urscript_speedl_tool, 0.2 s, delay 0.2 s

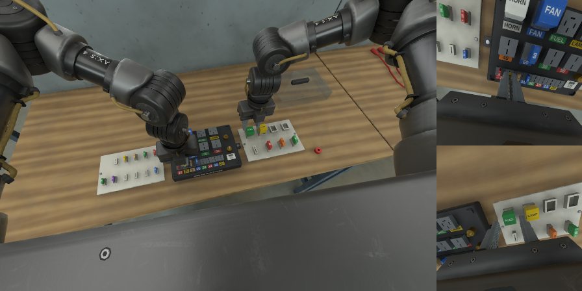R 123 533 377, 0 100 0, 97 0 23, 42. L -114 533 229, 0 100 0, 97 0 22, 4. Base. Camera 602, 0 88 48, 100 0 0

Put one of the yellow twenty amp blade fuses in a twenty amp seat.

speedl(in_tool([0.000, 0.000, 0.000, 0.00, 0.00, 0.00]), a=5) # right
rq_move(158) # right
speedl(in_tool([0.001, 0.000, 0.012, 0.00, -0.01, -0.04]), a=5) # left
rq_move(255) # left
set_base([0.000, 0.000, 0.00])
